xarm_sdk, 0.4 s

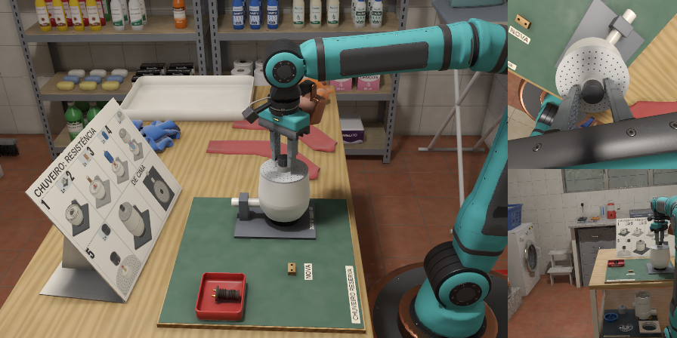R 509 -2 188, 0 0 -100, 70 -71 0, 37. Camera 564 1036 805, 1 -85 -53, -100 1 -3
arm.set_servo_cartesian([509.2, -1.5, 187.5, -179.9, 0.1, 44.6])
arm.set_gripper_position(283)

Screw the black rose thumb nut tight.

arm.set_servo_cartesian([509.1, -2.1, 186.9, -180.1, 0.2, 77.6])
